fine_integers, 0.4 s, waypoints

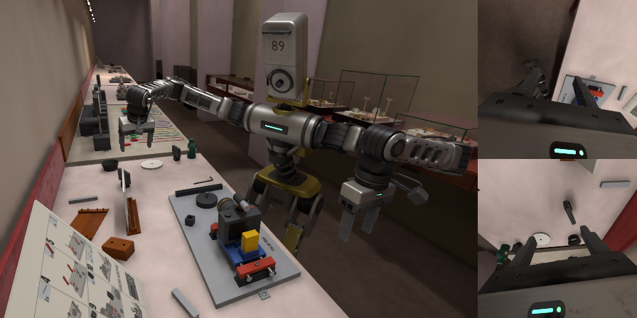R 443 -387 1010, -9 -35 -93, 97 -25 0, 86. L 380 393 1008, 0 0 -100, 91 -42 0, 64. Base. Camera 920 461 1354, -74 -56 -38, -62 78 7
44323,-38685,101039,22787,17727,-4204,8597,38001,39279,100791,26423,16970,-45,6419,0,0,0

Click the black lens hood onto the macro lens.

44036,-54477,96520,21502,17669,-5274,9697,38007,39279,100813,26430,16972,-36,6419,-2,-4,-1
